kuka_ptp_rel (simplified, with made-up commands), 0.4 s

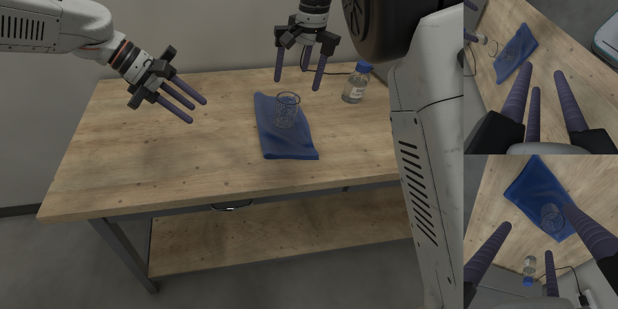R joints 145 -13 -23 71 52 -95 16, 687 -272 196, 0 0 -100, 9 100 0, 98. L joints 146 16 26 90 39 -70 75, 613 6 177, -10 -70 -71, -81 47 -35, 44. Torso joints 647. Camera 136 -12 506, 69 -10 -72, -15 -99 0

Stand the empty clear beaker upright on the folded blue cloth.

END
